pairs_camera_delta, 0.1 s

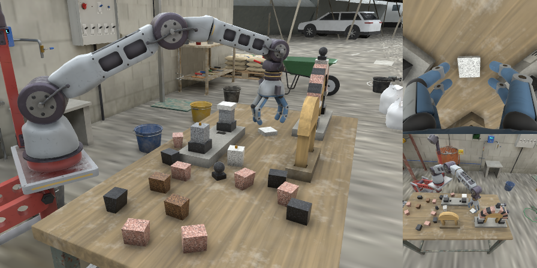R 253 -57 1194, -1 94 35, 95 -10 29, 73, tips 18 -45 147, 18 45 147, -18 45 147, -18 -45 146. Base. Camera 423, 0 -94 -35

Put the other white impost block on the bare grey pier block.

position x=-1 y=+5 z=+2 rotation rx=+0.0 ry=-0.5 rz=-0.2 grip=+1 thumb thumb_x=+0 thumb_y=-1 thumb_z=+0 middle middle_x=+0 middle_y=+0 middle_z=+0 ring ring_x=+0 ring_y=-1 ring_z=+0 | base forward=+0 left=+0 turn_left=+0.0
